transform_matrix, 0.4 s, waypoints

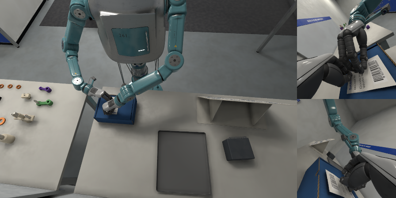R 406 -148 937, 33 58 -74, 41 62 67, 6, tips 15 35 124, 22 58 125, 4 55 125. L 464 -152 916, 5 -16 -99, -31 94 -17, 0, tips 15 -45 122, 22 -52 126, 4 -49 124. Base. Camera 821 112 1791, -44 -3 -90, 2 100 -5
right matrix: -0.854 0.406 0.325 0.406 0.519 0.625 0.584 -0.148 0.033 0.667 -0.744 0.937; gripper: 0.006; thumb: 0.015 0.035 0.124; index: 0.022 0.058 0.125; middle: 0.004 0.055 0.125
left matrix: -0.950 -0.308 0.050 0.464 -0.312 0.937 -0.158 -0.152 0.002 -0.166 -0.986 0.916; gripper: 0.000; thumb: 0.015 -0.045 0.122; index: 0.022 -0.052 0.126; middle: 0.004 -0.049 0.124
base: 0.000 0.000 0.000

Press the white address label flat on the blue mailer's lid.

right matrix: -0.850 0.411 0.330 0.411 0.526 0.622 0.580 -0.146 0.033 0.667 -0.744 0.914; gripper: 0.000; thumb: 0.015 0.040 0.125; index: 0.022 0.052 0.126; middle: 0.004 0.050 0.125
left matrix: -0.949 -0.310 0.049 0.464 -0.314 0.938 -0.148 -0.150 0.000 -0.156 -0.988 0.909; thumb: 0.016 -0.052 0.120; index: 0.021 -0.042 0.122; middle: 0.004 -0.046 0.123
base: 0.000 0.001 0.001
